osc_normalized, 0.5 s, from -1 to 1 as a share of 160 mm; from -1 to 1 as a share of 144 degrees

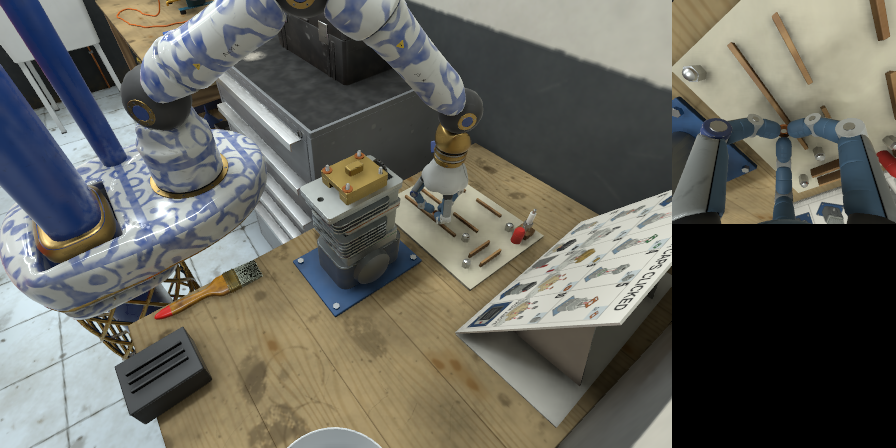R 473 -324 35, 0 1 -100, 46 -89 -1, 11, tips 0 -13 132, 12 6 133, -12 7 132. Base. Camera -11 -678 622, 36 58 -73, 82 -57 -4

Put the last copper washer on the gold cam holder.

[-0.234, -0.020, 0.658, -0.001, 0.001, -0.055, 1.00, 0.000, 0.000, 0.000, 0.000, 0.000, 0.000, 0.000, 0.000, 0.000, 0.000, 0.000, 0.000]
